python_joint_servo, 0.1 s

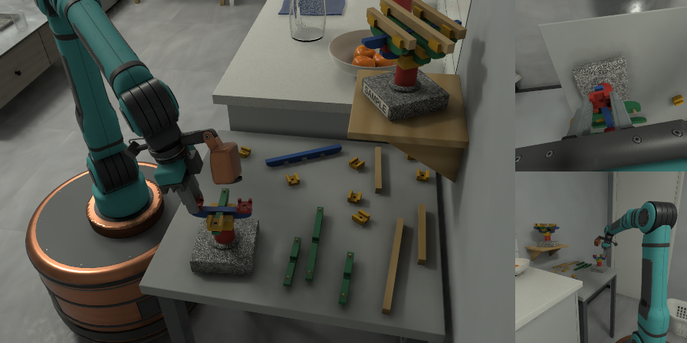R joints 50 0 102 10 71 -54, 493 -455 145, 21 1 -98, -3 100 0, 27. Base. Camera 762 -1138 805, -15 76 -64, 99 14 -7
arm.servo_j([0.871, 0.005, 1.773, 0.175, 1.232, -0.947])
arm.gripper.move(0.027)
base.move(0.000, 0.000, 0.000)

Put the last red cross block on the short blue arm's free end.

arm.servo_j([0.870, 0.005, 1.777, 0.176, 1.228, -0.947])
arm.gripper.move(0.000)
